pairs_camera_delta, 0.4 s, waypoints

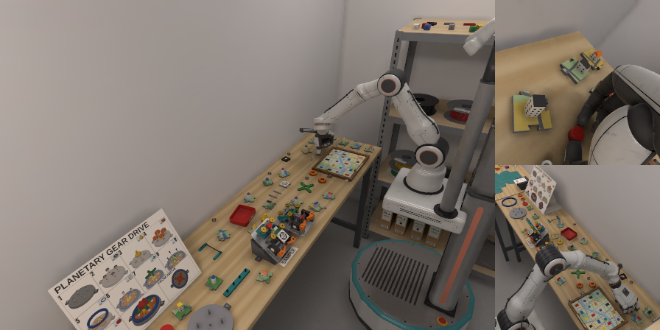R 439 -77 1926, 8 84 53, 30 -53 79, 15, tips 24 41 155, 24 93 156, 9 62 105, -14 57 94, -30 55 85. Base. Camera 1004, -8 -84 -54

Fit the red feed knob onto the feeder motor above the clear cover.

position x=+1 y=+0 z=+0 rotation rx=+0.1 ry=-0.3 rz=-0.2 grip=-8 thumb thumb_x=+0 thumb_y=+6 thumb_z=+0 index index_x=+1 index_y=-5 index_z=+0 middle middle_x=+0 middle_y=+0 middle_z=+0 ring ring_x=+0 ring_y=+0 ring_z=-1 little little_x=+0 little_y=+0 little_z=+0 | base forward=+0 left=+0 turn_left=+0.0
